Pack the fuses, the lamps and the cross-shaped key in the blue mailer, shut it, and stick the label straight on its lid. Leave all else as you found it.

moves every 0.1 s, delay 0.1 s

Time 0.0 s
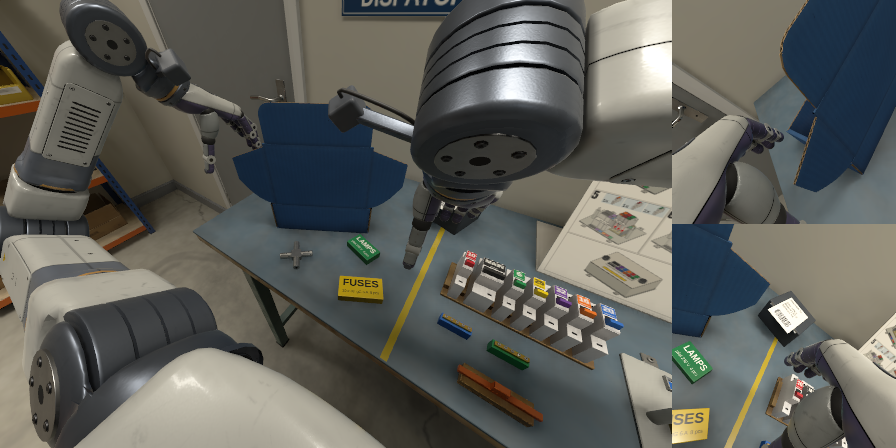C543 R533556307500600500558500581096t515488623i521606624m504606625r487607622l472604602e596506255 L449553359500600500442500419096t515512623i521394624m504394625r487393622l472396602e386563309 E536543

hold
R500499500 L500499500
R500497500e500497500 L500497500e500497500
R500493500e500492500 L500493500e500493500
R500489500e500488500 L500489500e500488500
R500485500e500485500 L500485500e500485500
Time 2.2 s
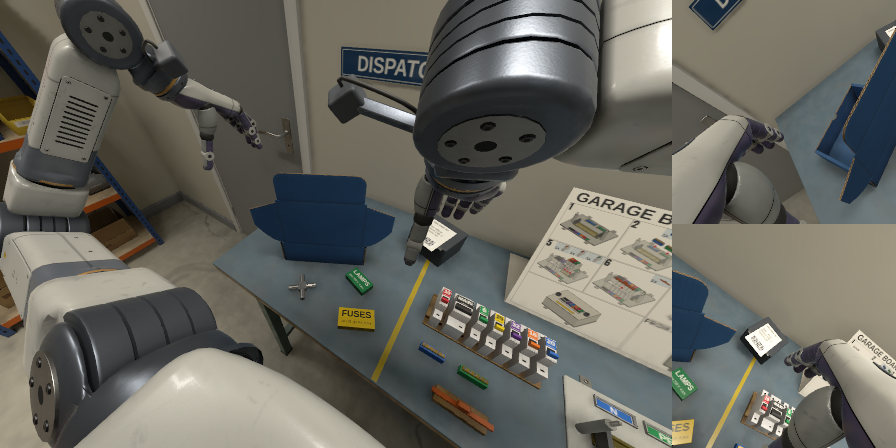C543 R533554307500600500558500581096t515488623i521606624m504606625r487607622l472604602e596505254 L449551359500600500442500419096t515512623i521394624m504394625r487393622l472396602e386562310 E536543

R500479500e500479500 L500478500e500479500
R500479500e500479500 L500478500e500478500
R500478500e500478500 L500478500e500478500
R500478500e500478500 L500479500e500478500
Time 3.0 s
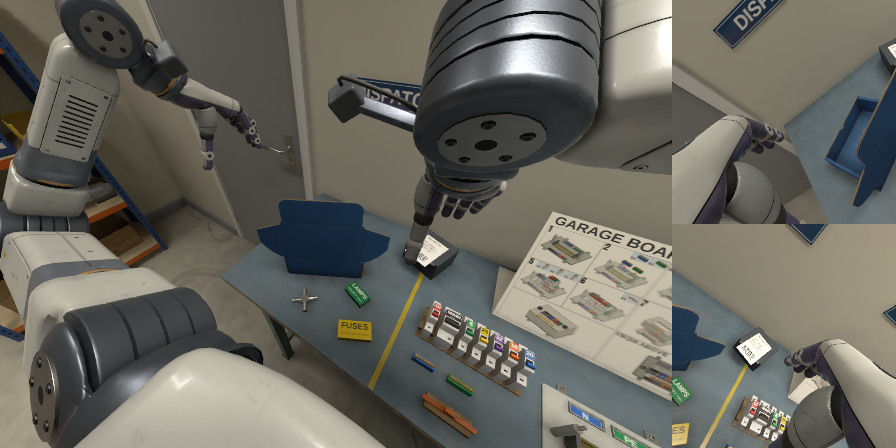C543 R533554307500600500558500581096t515488623i521606624m504606625r487607622l472604602e596505254 L449551359500600500442500419096t515512623i521394624m504394625r487393622l472396602e386562310 E536543

R500478500e500478500 L500478500e500478500
R500478500e500478500 L500478500e500478500
R500479500e500479500 L500480500e500479499
R500480500e500479500 L500480500e500480499
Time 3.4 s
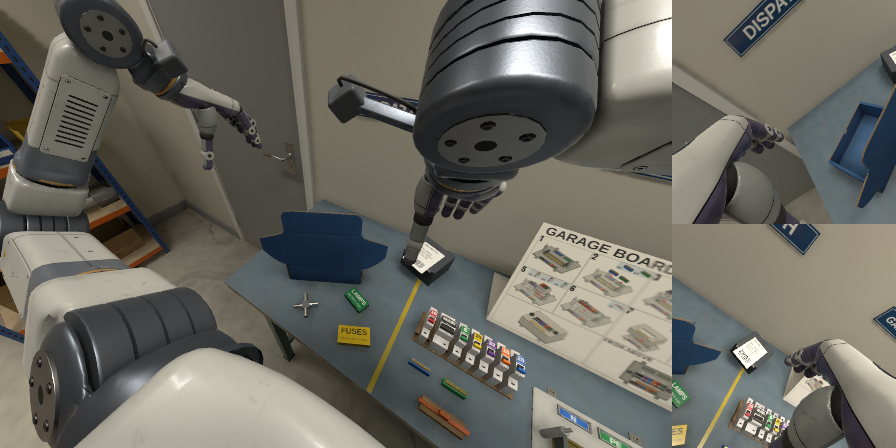C543 R533554307500600500558500581096t515488623i521606624m504606625r487607622l472604602e596505254 L449551359500600500442500419096t515512623i521394624m504394625r487393622l472396602e386562310 E536543

R500479500e500478500 L500479500e500479500
R500478500e500478500 L500478500e500478500
R500477500e500478500 L500477500e500477500
R500478500e500478500 L500478500e500478500
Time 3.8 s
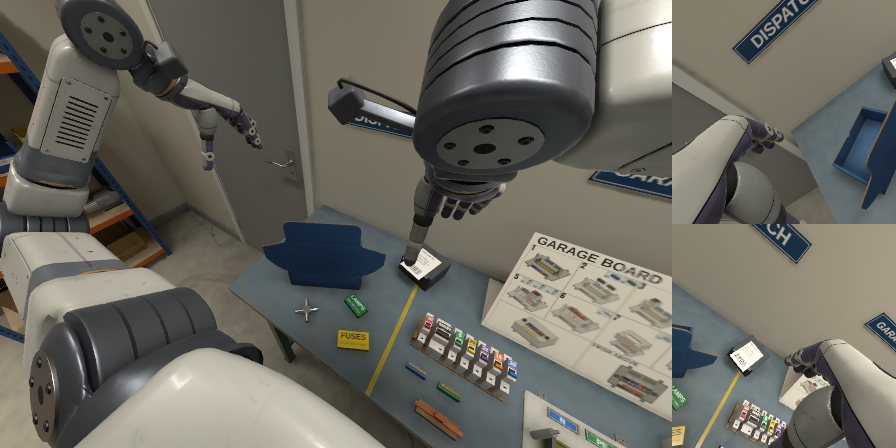C543 R533554307500600500558500581096t515488623i521606624m504606625r487607622l472604602e596505254 L449551359500600500442500419096t515512623i521394624m504394625r487393622l472396602e386562310 E536543

R500478500e500478500 L500477500e500478500
R500479500e500478500 L500479500e500479500
R500479500e500479500 L500479500e500479500
R500479500e500479500 L500479500e500479500
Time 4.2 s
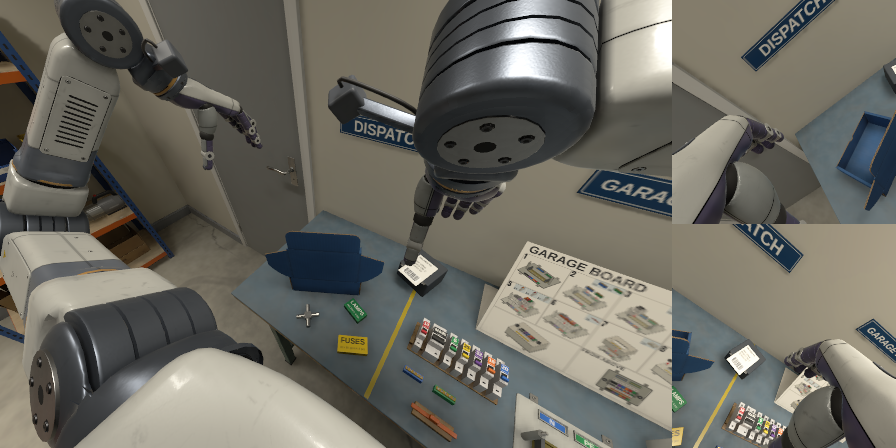C543 R533554307500600500558500581096t515488623i521606624m504606625r487607622l472604602e596504254 L449551359500600500442500419096t515512623i521394624m504394625r487393622l472396602e386561310 E536543

R500478500e500479500 L500479500e500479500
R500479500e500479500 L500479500e500479500
R500480500e500479500 L500480500e500479499
R500482500e500480501 L500481500e499480498
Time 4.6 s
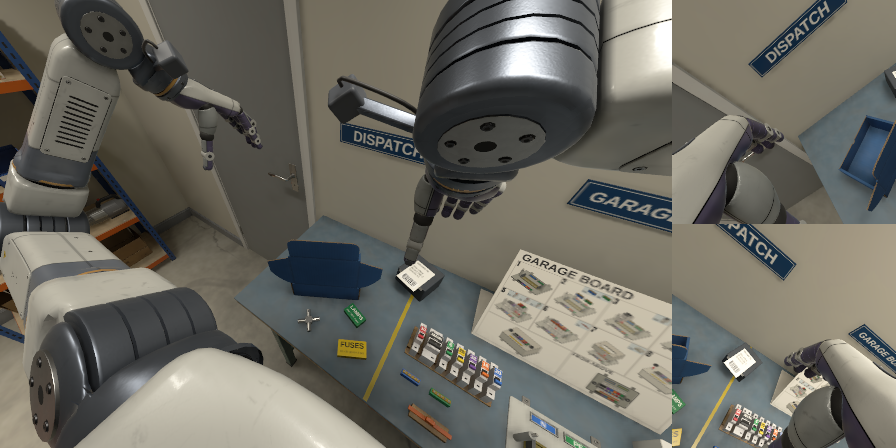C543 R533554307500600500558500581096t515488623i521606624m504606625r487607622l472604602e596505254 L449551359500600500442500419096t515512623i521394624m504394625r487393622l472396602e386562310 E536543

R500485500e501481502 L500485500e499483497
R500489500e501486502 L500489500e499487498
R500493500e500491500 L500493500e500492499
hold
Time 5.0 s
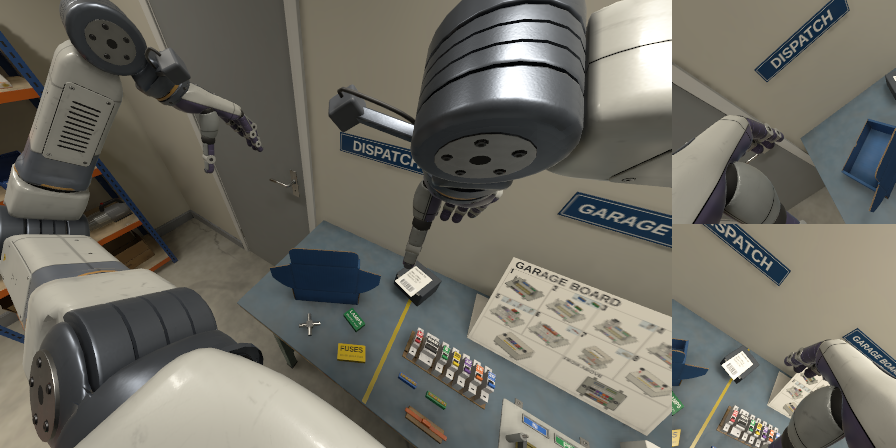C543 R533556307500600500558500581096t515488623i521606624m504606625r487607622l472604602e596506255 L449553359500600500442500419096t515512623i521394624m504394625r487393622l472396602e386563309 E536543

R500498500
hold
L500499500
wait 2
B500503504
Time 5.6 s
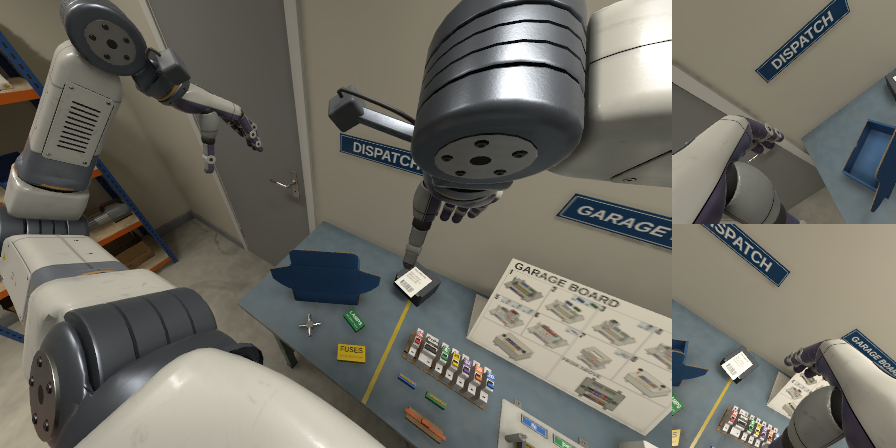C543 R533556307500600500558500581096t515488623i521606624m504606625r487607622l472604602e596506255 L449553359500600500442500419096t515512623i521394624m504394625r487393622l472396602e386563309 E536543

B500514515
B499529532
B499544549
B501554560
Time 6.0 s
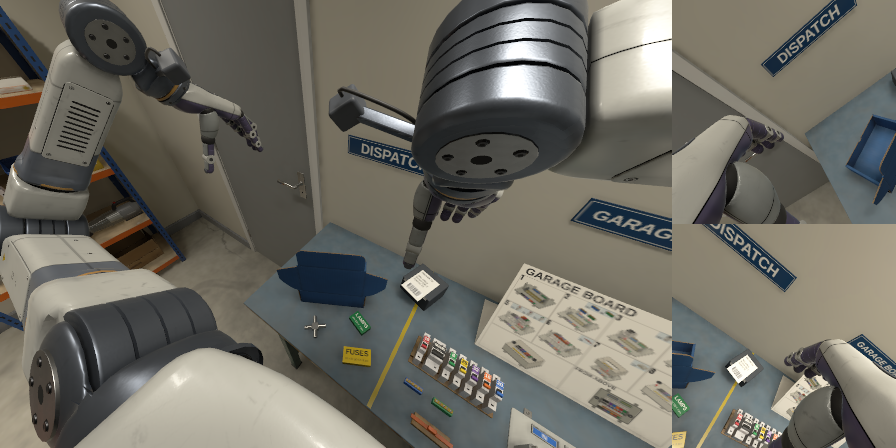C543 R533556307499600500558500581096t515488623i521606624m504606625r487607622l472604602e590506260 L449552359499600500442500419096t515512623i521394624m504394625r487393622l472396602e378563310 E536543

B503558564
B505556562
B507547553
B507533539
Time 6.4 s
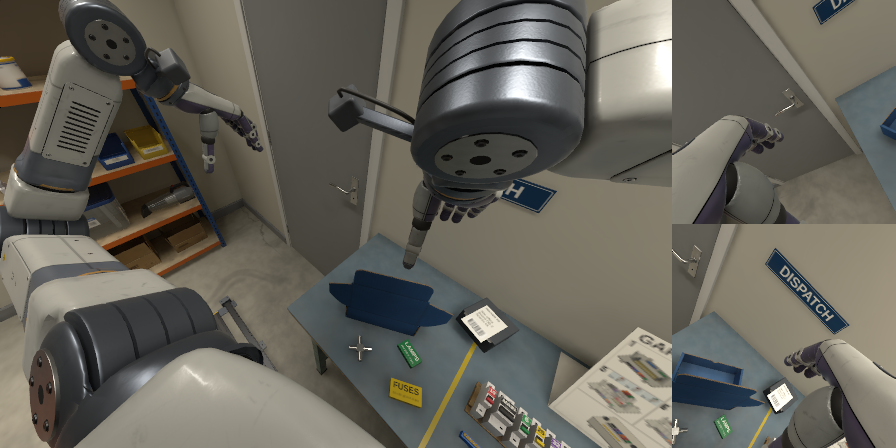C543 R534556306501600499558500582096t515488623i521606624m504606625r487607622l472604602e598506253 L449553359501600499442500418096t515512623i521394624m504394625r487393622l472396602e388563307 E536543

B504517521
hold
hold
hold
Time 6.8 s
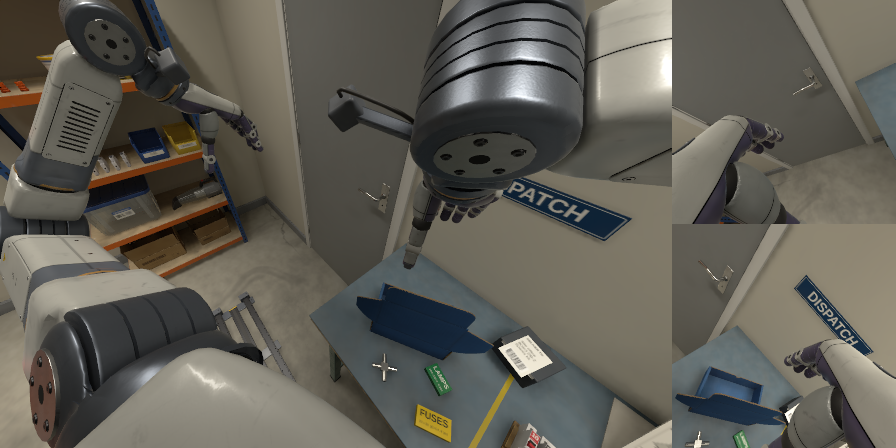C543 R534556306501600500558500581096t515488623i521606624m504606625r487607622l472604602e597506254 L449553359500600499442500419096t515512623i521394624m504394625r487393622l472396602e387563308 E536543

hold
hold
B500500500
E490503
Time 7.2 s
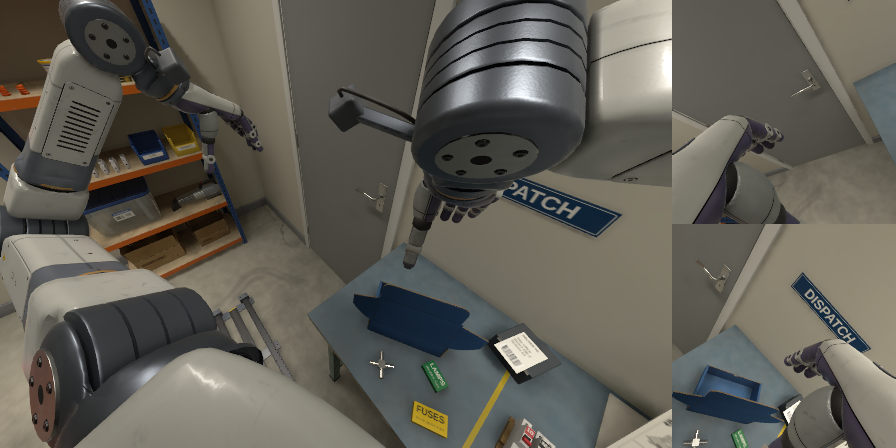C543 R533556307500600500558500581096t515488623i521606624m504606625r487607622l472604602e596506255 L449552359500600500442500419096t515512623i521394624m504394625r487393622l472396602e385563310 E536543

E465511
E431522
E399532
E380538
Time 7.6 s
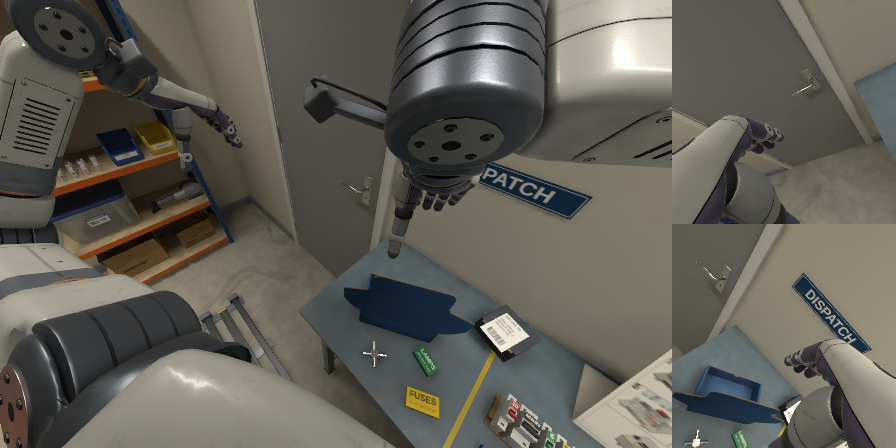C545 R524555310500600500548500588096t515488623i521606624m504606625r487607622l472604602e593505266 L435552352500600500452500412096t515512623i521394624m504394625r487393622l472396602e377562296 E529545

E377539
E393534
E426524
hold
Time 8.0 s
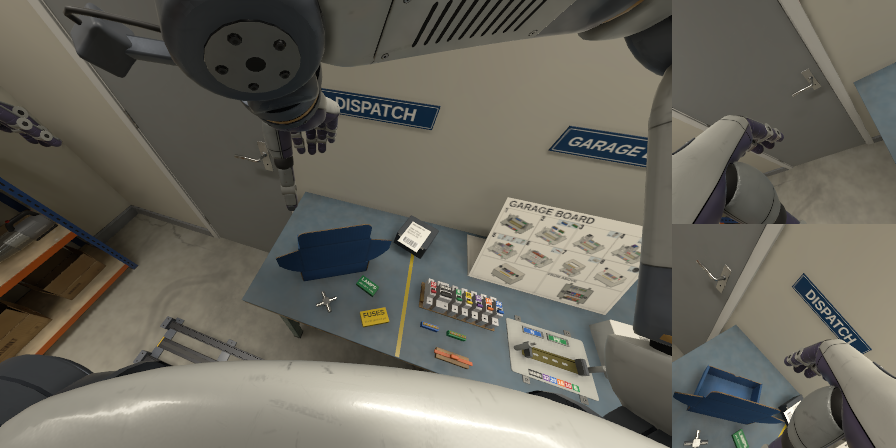C554 R484552314500600500501500600096t515488623i521606624m504606625r487607622l472604602e565502307 L384549308500600500499500400096t515512623i521394624m504394625r487393622l472396602e361559231 E501554

hold
hold
hold
hold
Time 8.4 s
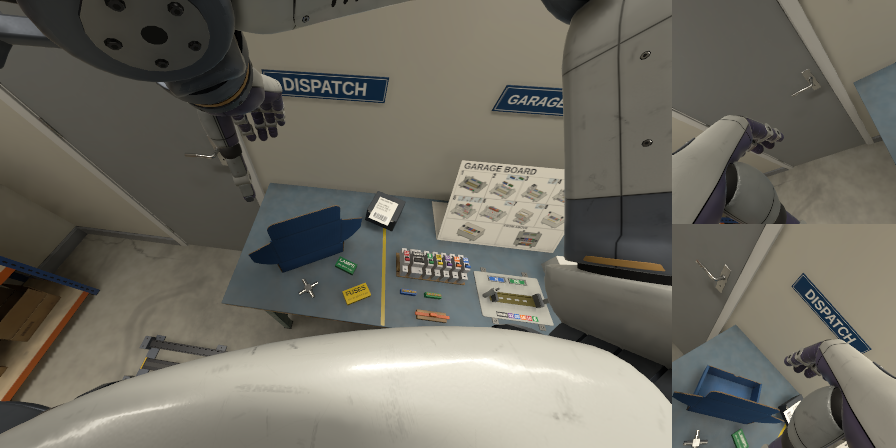C557 R472551311500600500487500599096t515488623i521606624m504606625r487607622l472604602e554501316 L375548291500600500513500401096t515512623i521394624m504394625r487393622l472396602e363558212 E493557

hold
hold
hold
Ri501500500r500489501l500498501
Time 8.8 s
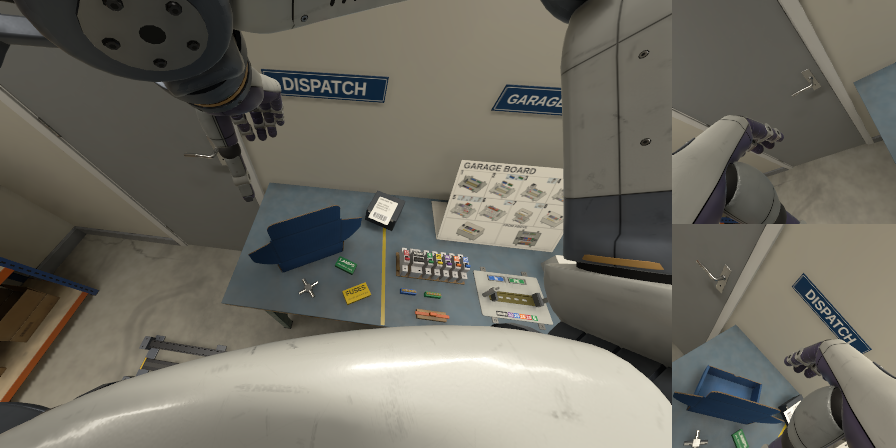C557 R472551311500600500487500599096t515488623i521606624m504606625r487607622l472604602e554501316 L375548291500600500513500401096t515512623i521394624m504394625r487393622l472396602e363558212 E492557

Ri502500500m501500500r500458494l502476507
Ri502500500m502500500r502437467l506446496
Rm502500500r503449447l507439468
Rr502477457l505461455
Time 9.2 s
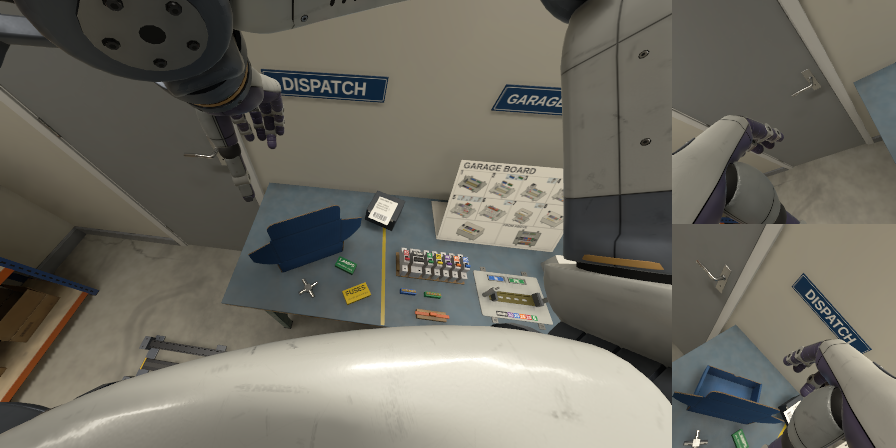C557 R472551311500600500487500599096t515488623i523605624m505606625r488563614l474577609e554501316 L375548291500600500513500401096t515512623i521394624m504394625r487393622l472396602e363558212 E492557

Rl501489465
Rr500500496l500501484
Rr500500498l500501494
Rr500501495l501500497 L499501500
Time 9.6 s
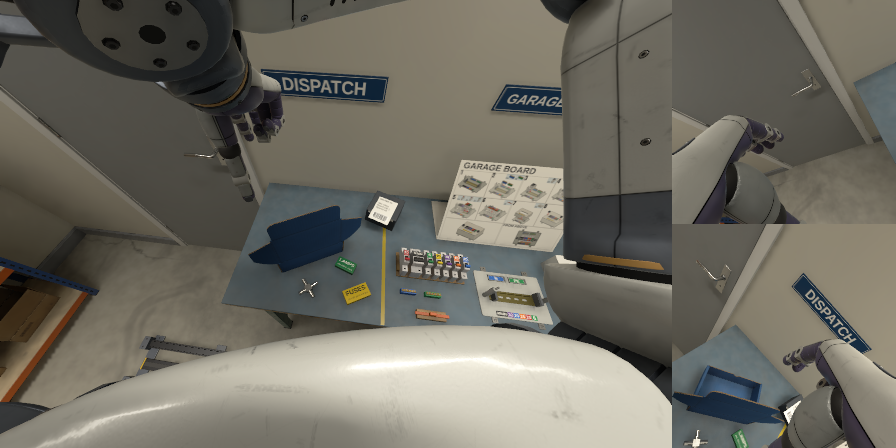C557 R472551311500600500487500599096t515488623i523606624m506606625r490540571l478539562e554501316 L375548291500600500513500401096t515512623i521394624m504394625r487393622l472396602e363558212 E492557

Rr500500498 L497505501500500498500
Rr500500498 L492512504500500495500
Rr500500499 L487520506500501492500e503514496
L483528508500501489500e504520497
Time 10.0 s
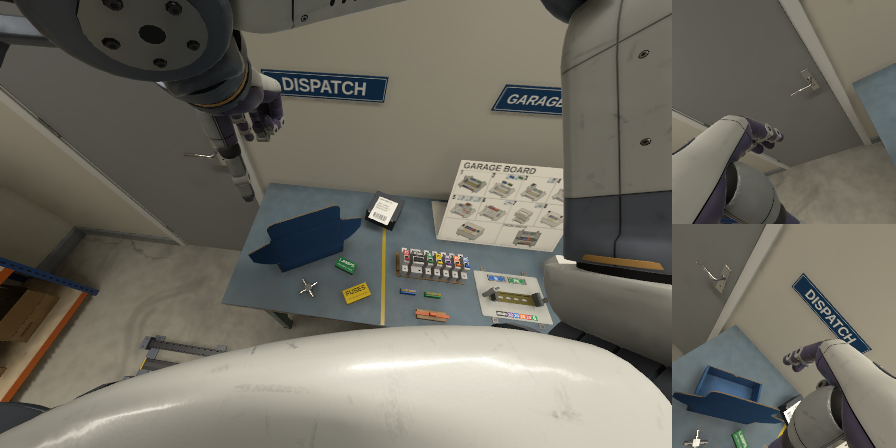C557 R472551311500600500487500599096t515488623i523606624m506606625r490540568l479539560e554501316 L374550292503600500513499401096t515512623i521394624m504394625r487393622l472396602e363559211 E492557

L481537511500501486500e506527496
L481545513500501485500e507528497
L483551515501501484500e508530498
L487554516501501485500e509532500
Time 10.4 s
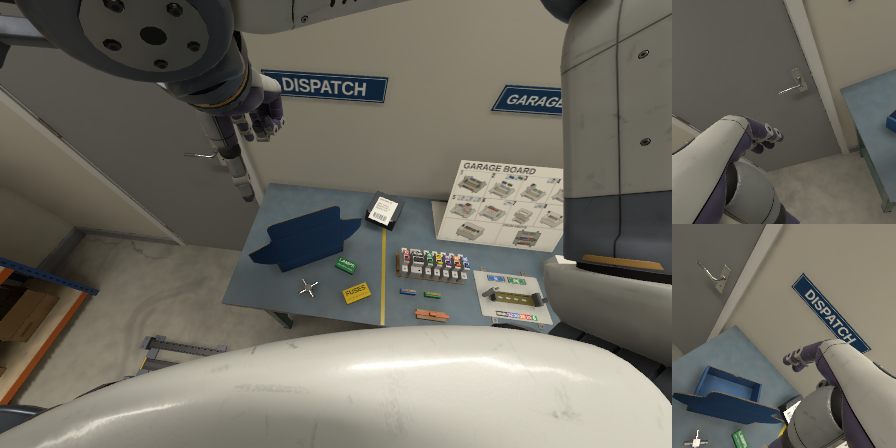C557 R472552311500600500487500599096t515488623i523606624m506606625r490540567l479539560e554501316 L367566296523597499511497401096t515512623i521394624m504394625r487393622l472396602e366572209 E492557

L491553516502501486500e510530502
L496550515502501488500e510527503
L500544513501501489500e509524503
L502533510501501492500e506518504
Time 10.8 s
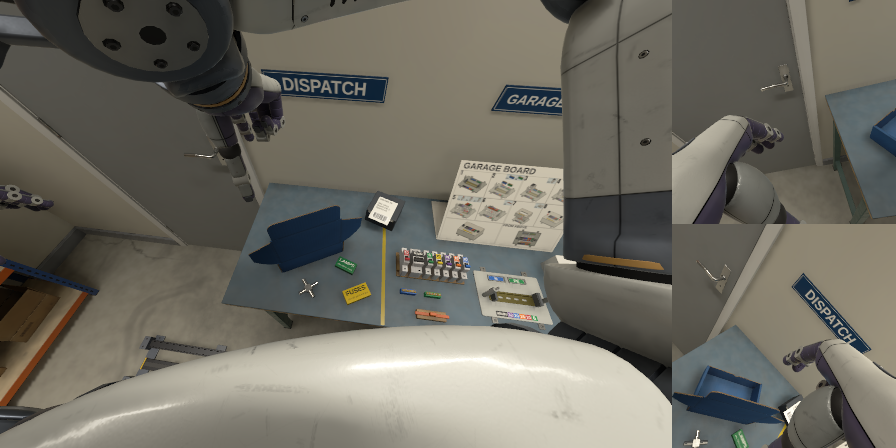C557 R472552311500600500487500599096t515488623i523606624m506606625r490540567l479539560e554501316 L364587302541591500509496400096t515512623i521394624m504394625r487393622l472396602e370582211 E492557

L502520507e504511503
hold
L500501501500500500500
hold
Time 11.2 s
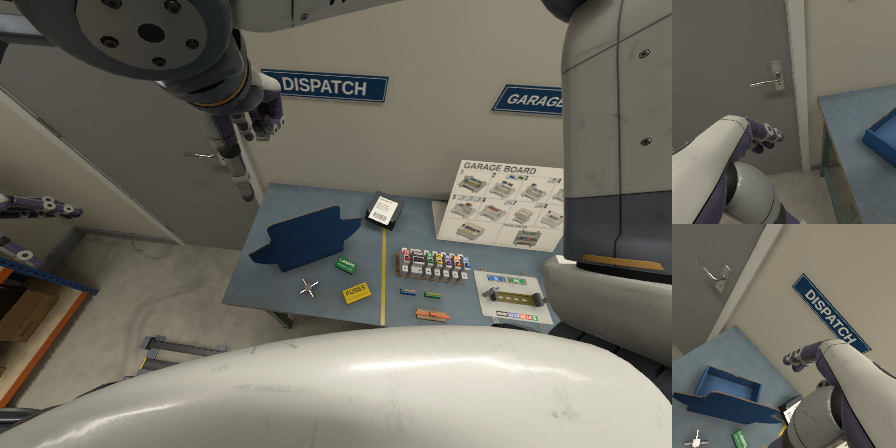C557 R472551311500600500487500599096t515488623i523606624m506606625r490540567l479539560e554501316 L365594305546589501508497400096t515512623i521394624m504394625r487393622l472396602e370585211 E492557

hold
L500500500
R501506500t500510501i501486501m500489500 Lt500490501i500510501m500511500r500511500l500508504
R503518500t500512501i501485501m500488500 L501500500t500489501i500512501m500512500r500512500l500509505
R504529501t500513501i500487500m500488500 L506500503t500487501i500513501m500512500r500512500
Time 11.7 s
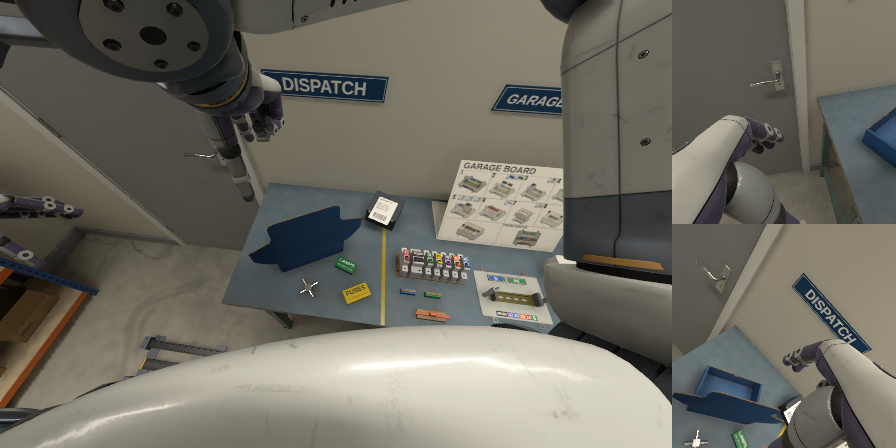C557 R472552311500600500487500599096t515490624i523602625m506604625r490540567l479539560e554501316 L365594305546589501508496400096t515510624i521397625m504396625r488396622l472397603e370585212 E492557

R505534502t500512500i500491500m500488500 L516501509t500488500i500511500m500512500r500512500l501507503
R505537501t500506500i500495500m500490500 L529502516t500488500i500511500m500512500r500512500l501509503
R506539501t500505500i500496500m500495500 L542504523t500488500i500510500m500512500r500512500l500510502
R506540501t500503500 L549506526t500489500i500511500m500512500r500512500l500513501
